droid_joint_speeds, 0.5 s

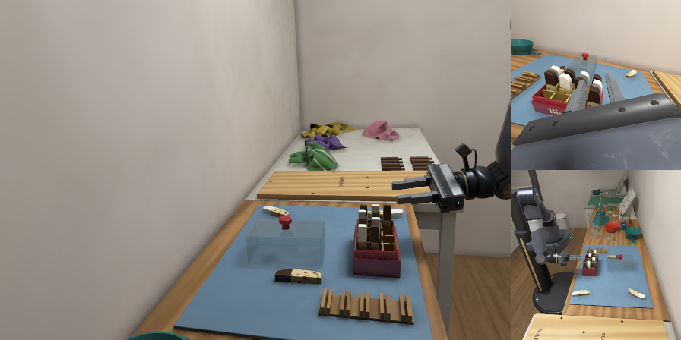R joints 73 56 104 91 84 -4, 385 -303 141, 96 24 -10, 26 -87 41, 35. Torso joints 505. Base. Camera 360 604 463, 37 -89 -27, -93 -36 -8

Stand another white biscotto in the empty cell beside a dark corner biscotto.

[-0.03, -0.20, -0.43, -0.65, -0.25, -0.72, 0.62, 0.000, 0.000, 0.000, 0.000]
